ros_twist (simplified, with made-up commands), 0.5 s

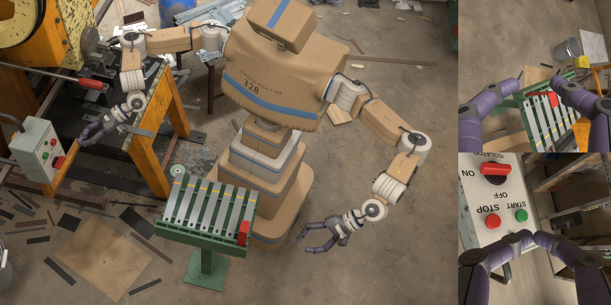R 613 -454 344, 80 -45 -38, 57 76 30, 0, tips 0 -10 145, 0 6 145. L 560 366 344, 53 -57 -63, -5 -76 64, 31, tips 0 24 146, 0 -23 146. Base. Camera 1192 379 1655, -51 -24 -83, -49 87 5

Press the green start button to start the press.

right_twist: {linear: {x: 0.000, y: 0.001, z: -0.093}, angular: {x: 0.00, y: 0.00, z: 0.00}}
right_gripper: {position: 0.004}
right_thumb: {thumb_x: 0.000, thumb_y: 0.000, thumb_z: 0.000}
right_index: {index_x: 0.000, index_y: 0.000, index_z: 0.000}
left_twist: {linear: {x: 0.000, y: 0.000, z: -0.094}, angular: {x: 0.00, y: 0.00, z: 0.00}}
left_gripper: {position: 0.032}
left_thumb: {thumb_x: 0.000, thumb_y: 0.000, thumb_z: 0.000}
left_index: {index_x: 0.000, index_y: 0.000, index_z: 0.000}
cmd_vel: {linear: {x: 0.000, y: 0.000}, angular: {z: 0.000}}
